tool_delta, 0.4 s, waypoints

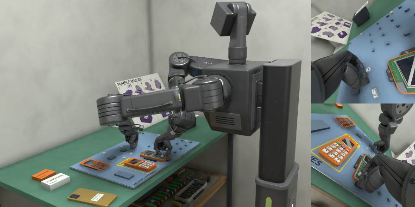R 14 513 1220, 0 100 1, -80 0 60, 0, tips 15 31 90, 16 48 92, 5 37 58, -8 34 52, -18 34 47. L -115 527 1349, 0 100 0, -22 0 -98, 2, tips 14 -28 90, 15 -50 92, 6 -36 62, -8 -34 55, -18 -33 50. Base. Camera 545, -1 23 97, 100 3 0

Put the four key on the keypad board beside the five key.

R503498503500500502500t500503499i500497499m500500500r500500500l500500500 L499499500500500500501t500500500i500500500m500500500r500500500l500500500 B500500500
